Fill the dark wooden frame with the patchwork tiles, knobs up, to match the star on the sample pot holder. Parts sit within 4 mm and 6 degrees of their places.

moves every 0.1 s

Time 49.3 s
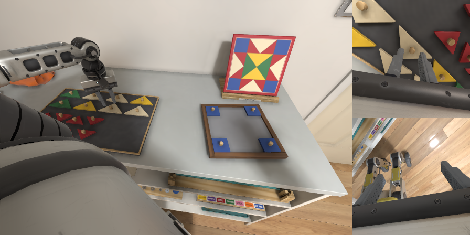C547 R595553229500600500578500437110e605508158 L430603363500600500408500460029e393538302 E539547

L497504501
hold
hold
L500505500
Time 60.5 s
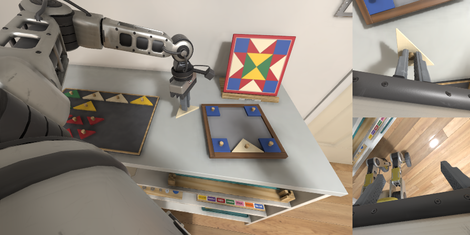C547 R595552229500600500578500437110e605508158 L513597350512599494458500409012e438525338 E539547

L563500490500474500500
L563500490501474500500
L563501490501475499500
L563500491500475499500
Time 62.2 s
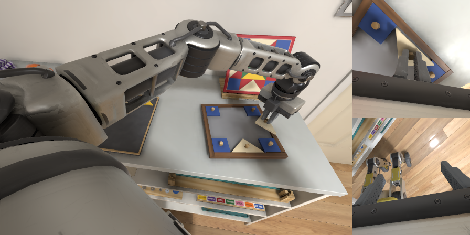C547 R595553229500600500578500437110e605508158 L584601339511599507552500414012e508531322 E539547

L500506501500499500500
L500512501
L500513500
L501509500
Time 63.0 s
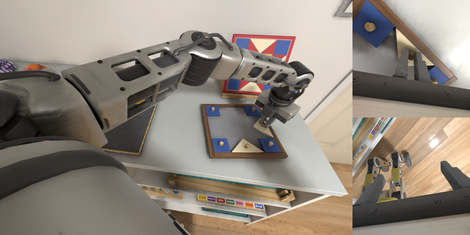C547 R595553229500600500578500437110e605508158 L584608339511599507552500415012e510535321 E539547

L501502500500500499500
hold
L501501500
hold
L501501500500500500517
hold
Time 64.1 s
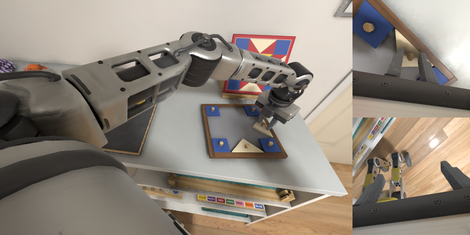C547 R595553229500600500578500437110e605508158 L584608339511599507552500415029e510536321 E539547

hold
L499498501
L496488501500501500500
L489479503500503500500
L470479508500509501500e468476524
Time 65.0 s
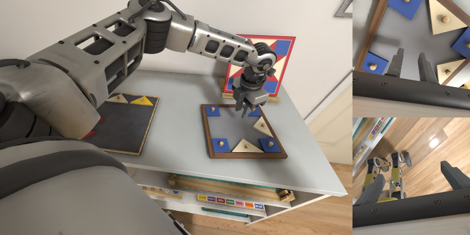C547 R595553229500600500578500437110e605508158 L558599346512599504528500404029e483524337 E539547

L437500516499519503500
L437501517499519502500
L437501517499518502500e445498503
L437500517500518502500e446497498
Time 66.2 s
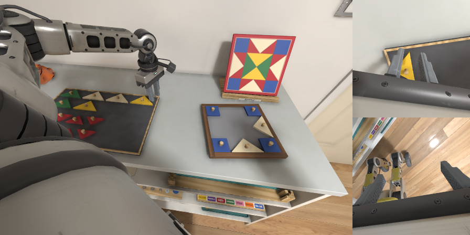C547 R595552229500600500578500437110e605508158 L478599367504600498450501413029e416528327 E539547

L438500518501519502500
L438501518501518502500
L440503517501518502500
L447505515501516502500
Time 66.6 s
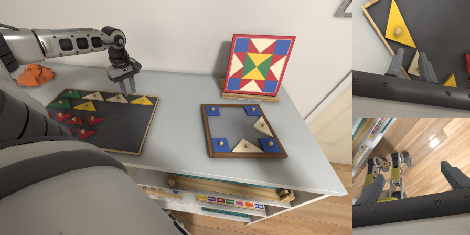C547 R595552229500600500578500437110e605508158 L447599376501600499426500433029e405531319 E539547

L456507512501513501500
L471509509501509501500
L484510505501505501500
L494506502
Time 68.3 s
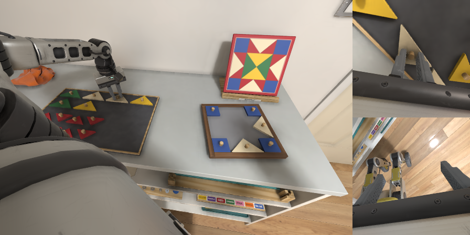C547 R595552229500600500578500437110e605508158 L432609380500600500417500444021e404532317 E539547

hold
hold
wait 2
L502489500500499500500
L506478499500496500500
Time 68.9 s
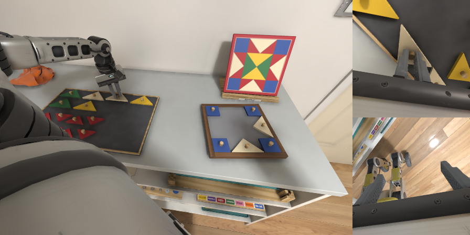C547 R595552229500600500578500437110e605508158 L433606380500600500418500443012e404532317 E539547

L521476497500484500500
L538479494500472500500
L547486493500467500500
L548493493500465500500
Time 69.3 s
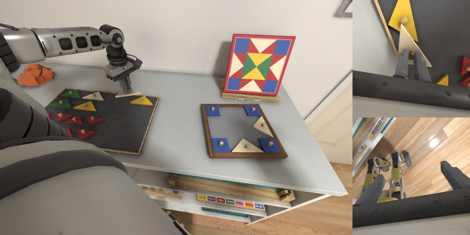C547 R595552229500600500578500437110e605508158 L450598378500600501448500415012e406531320 E539547

L548498493500464500500
L548499493500464499500
L548500493500464499500
L548500493500464499500e527494518
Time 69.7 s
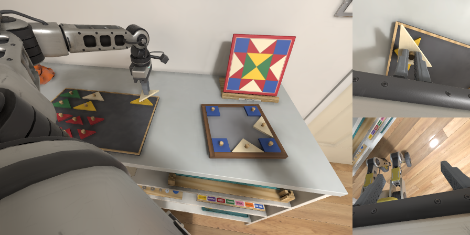C547 R595552229500600500578500437110e605508158 L471598374500600500501500400012e416530328 E539547

L548500493500464499500e530493518
L548500493500464500500e532493517
L548500493500464500500
L548499493500464500500
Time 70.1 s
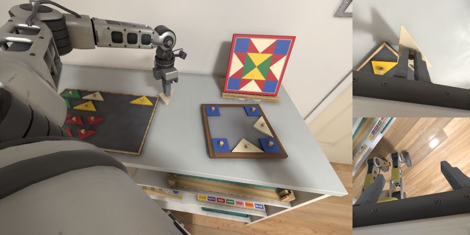C547 R595552229500600500578500437110e605508158 L493598371500600500553500415012e430527335 E539547

L548500492500464500500
L548500493501464499500
L547500493501464500500
L548500493500464500500
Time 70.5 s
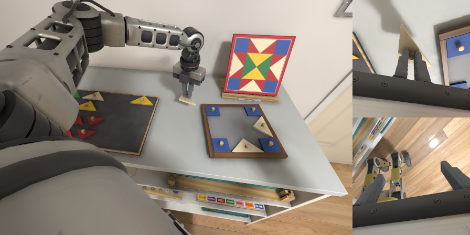C547 R595552229500600500578500437110e605508158 L514597368499600500590501456012e448527340 E539547

L548500493500464499500
L548500493501464500500
L548500493501464500500
L548500492500464499500e545499494
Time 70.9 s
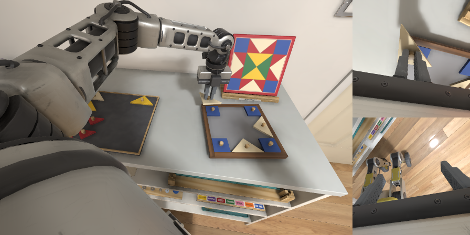C547 R595552229500600500578500437110e605508158 L536598365500600500600500510012e468527340 E539547

L547502493500464499500
L546502494501465500500
L541504493501470500500
L533506495500476500500
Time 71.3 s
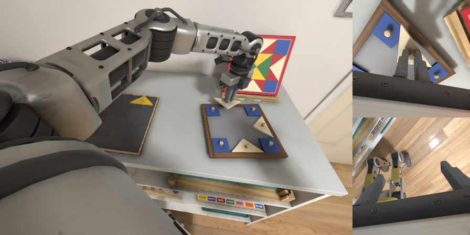C547 R595552229500600500578500437110e605508158 L555599362499600500583500556012e488529335 E539547

L522507497500483499500
L513508498501490499500
L506505499501495500500
hold
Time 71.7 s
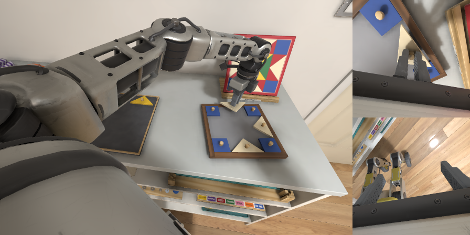C547 R595552229500600500578500437110e605508158 L560602361500600500574500567012e496532331 E539547

hold
hold
L500506501500501500500
L500512501
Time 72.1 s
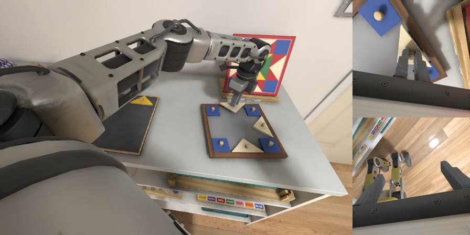C547 R595552229500600500578500437110e605508158 L560603362500600500575500567012e497533331 E539547

L500512500
L500509500
L500507501
L500505502
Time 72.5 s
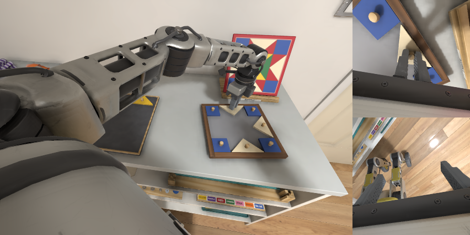C547 R595552229500600500578500437110e605508158 L560607362500600500575500566012e497536330 E539547

L500503502
L500503501
hold
hold
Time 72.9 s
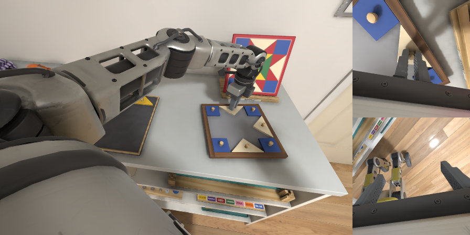C547 R595552229500600500578500437110e605508158 L560608362500600500575500566012e498536330 E539547

L500501500500500500517
hold
hold
hold
L500498500
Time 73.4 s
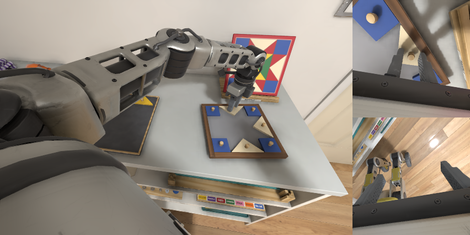C547 R595552229500600500578500437110e605508158 L560608362500600500575500566029e498537330 E539547

L497488501
L489478502
L469478505
L449485508
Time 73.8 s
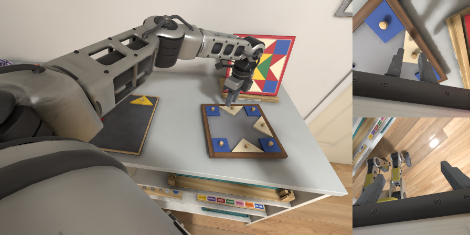C547 R595553229500600500578500437110e604508158 L553601363500600500575500566029e489531335 E539547

L438492509
L436496509
L435499509499499500500
L435500510
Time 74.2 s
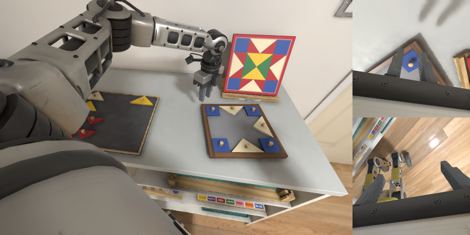C547 R595552229500600500578500437110e605508158 L526599367501600500574499567029e460526341 E539547

L435500510
L436500509500500501500e448497492
L436500509
L437500509
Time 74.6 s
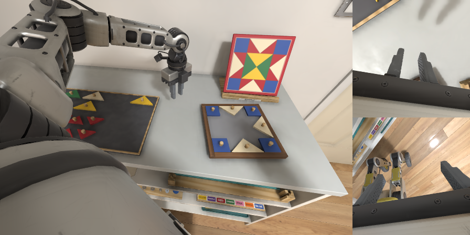C547 R595552229500600500578500437110e605508158 L497598371500600500574500567029e436525337 E539547

L436500509500499500500
L436500510
L436500509499499501500
L436500509
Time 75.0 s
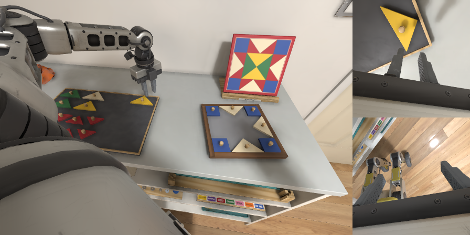C547 R595552229500600500578500437110e605508158 L472599375501600500574499568029e416528328 E539547

L437500509
L437500510
L436500510
L436500509500499500500
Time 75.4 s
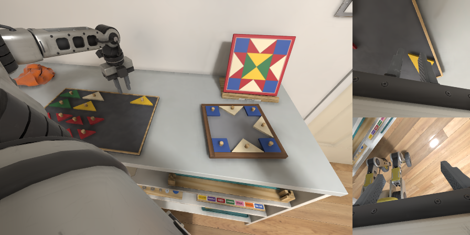C547 R595552229500600500578500437110e605508158 L440598379500600500573500568029e404531318 E539547

L437501509
L438502509
L445505508
L455507507
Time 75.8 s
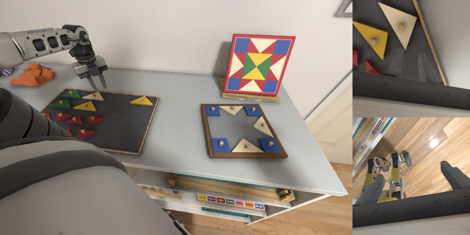C547 R595552229500600500578500437110e605508158 L413600383501600499573500569029e401532313 E539547

L470509505501499501500
L484510503
L494506501
L498502500
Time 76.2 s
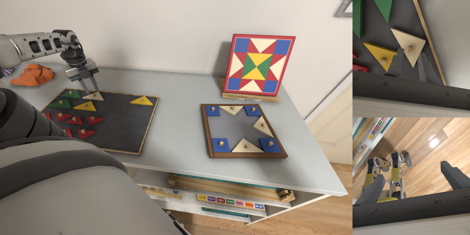C547 R595552229500600500578500437110e605508158 L404603384500600500572500569029e401532314 E539547

hold
hold
L500506500
L499511500
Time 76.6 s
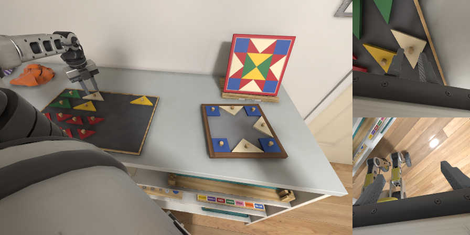C547 R595552229500600500578500437110e605508158 L404605384500600500572500569029e401532314 E539547

L498512500
L499511500
L500507500
L500503501
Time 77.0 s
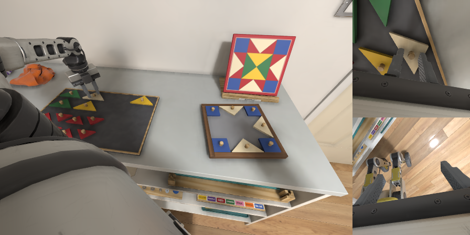C547 R595552229500600500578500437110e605508158 L403609384500600500572500569029e402533315 E539547

L500501500
hold
L500500500500500500471
hold
hold
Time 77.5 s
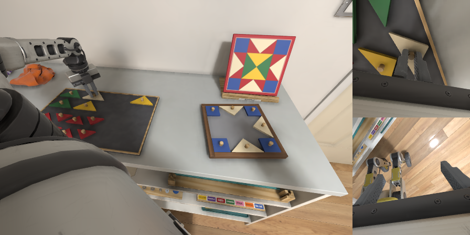C547 R595552229500600500578500437110e605508158 L403609384500600500572500569012e402533315 E539547

hold
hold
hold
L502488499500501500500
L508476497500503500500
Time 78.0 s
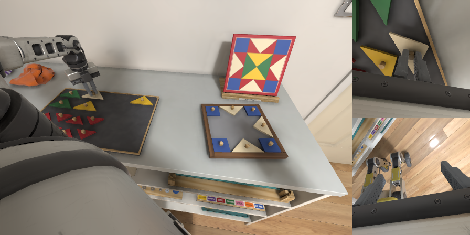C547 R595552229500600500578500437110e605508158 L403607384500600500573500569012e402533314 E539547

L526474491500508500500
L545479484499514500500
L556487481499517500500
L560494480500518500500
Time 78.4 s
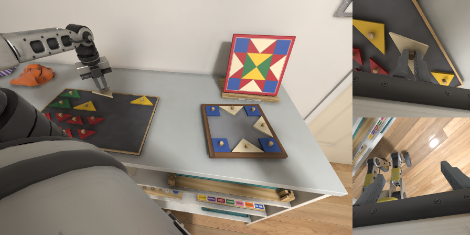C547 R595552229500600500578500437110e605508158 L424598377499600500586500551012e398532311 E539547

L561499479500518499500
L561500479499518499500
L561501479499519500500
L562501479499519500500
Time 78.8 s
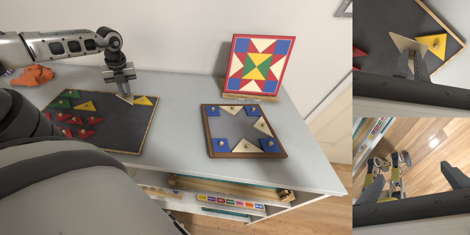C547 R595552229500600500578500437110e605508158 L451597368499600500597501524012e402532315 E539547

L561501479499519499500
Re500500501 L560500479500519499500e525496524
L561500479500518499500e530494526
L561499479500518500500e536494527
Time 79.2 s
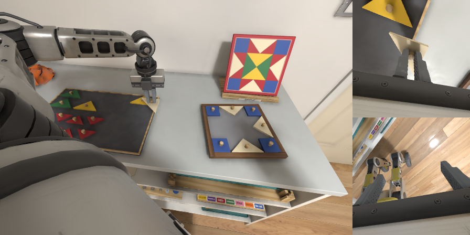C547 R595553229500600500578500437110e605508158 L479598359500600500600501496012e413530326 E539547

L560501479499519500500e540497526
L560500479500519499500e545497524
L560500479500518499500e548495521
L560500479500518500500
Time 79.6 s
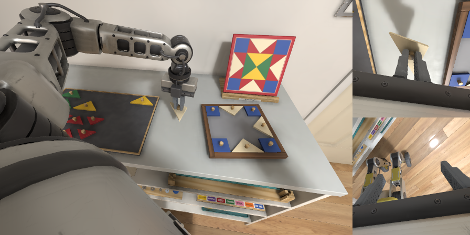C547 R595552229500600500578500437110e605508158 L506597349499600500595501467012e433528337 E539547

L561501480500518500500
L559502480500518499500
L552503482500516499500
L543506485500513499500
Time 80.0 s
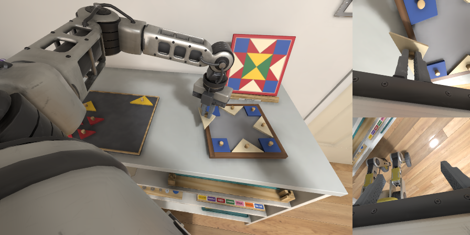C547 R595553229500600500578500437110e605508158 L530599341499600500583501444012e458529341 E539547

L529508490500509499500
L516508494500505500500
L507505498500502500500
hold
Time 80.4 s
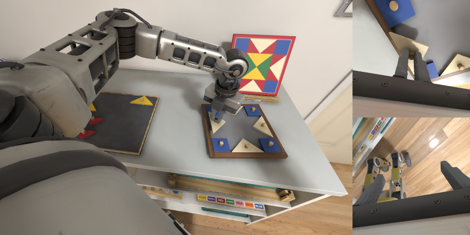C547 R595553229500600500578500437110e605508158 L537602339500600500579500438012e467531341 E539547

L500500500
hold
L500501500
L500506500
L500511500
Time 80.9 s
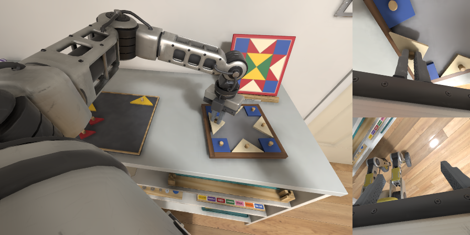C547 R595552229500600500578500437110e605508158 L537603339500600500579500439012e467531341 E539547

L500512500
L500510500
L499507500
L497505500
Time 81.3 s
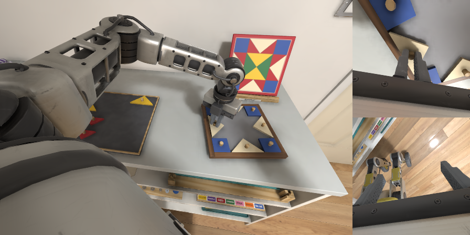C547 R595553229500600500578500437110e605508158 L537607339500600500579500439012e467533341 E539547

L498503500
L499502500
hold
L500501500
hold
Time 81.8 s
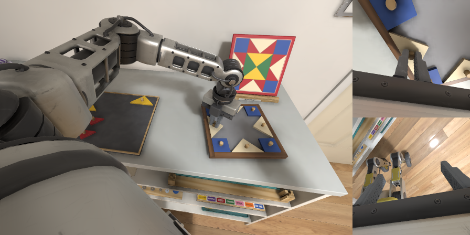C547 R595553229500600500578500437110e605508158 L536608339500600500579500439012e467534341 E539547

hold
L500501500500500500517
hold
L500500500
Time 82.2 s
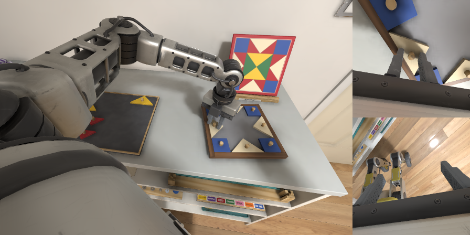C547 R595553229500600500578500437110e605508158 L536608339500600500579501439029e467534341 E539547

hold
L498493500
L496483500e494489501
L483479500e481486502
